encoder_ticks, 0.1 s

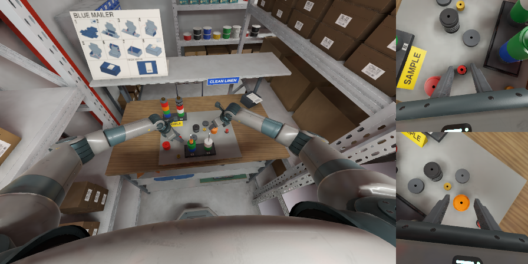R joints 46 34 -65 89 -134 63 20, 691 -172 75, 37 21 -91, 50 -87 0, 66. L joints 53 30 -83 84 -117 51 -10, 641 74 33, 18 -38 -91, -90 -44 0, 45. Torso joints 923. Base. Head -5 54. Camera 130 -7 799, 58 -5 -81, -9 -100 0
2570,2437,1311,3059,527,2761,2277,66,2654,2385,1108,2999,721,2628,1937,45,923,0,0,2048,1991,2662

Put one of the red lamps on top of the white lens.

2570,2437,1311,3059,527,2761,2277,66,2655,2384,1108,2998,723,2628,1936,16,923,0,0,2048,1991,2662
